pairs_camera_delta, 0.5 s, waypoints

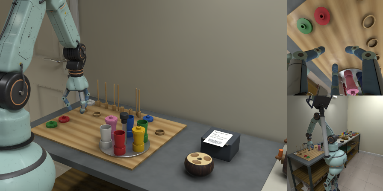R -285 54 1513, 0 94 35, 100 0 -1, 61, tips 0 -38 146, 33 19 146, -33 19 146. Base. Camera 683, 1 -94 -35

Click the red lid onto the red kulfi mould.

position x=-86 y=+18 z=+78 rotation rx=+0.6 ry=-8.6 rz=-2.9 grip=+1 thumb thumb_x=+0 thumb_y=+0 thumb_z=+0 index index_x=+0 index_y=+0 index_z=+0 middle middle_x=+0 middle_y=+0 middle_z=+0 | base forward=+0 left=+0 turn_left=+0.0
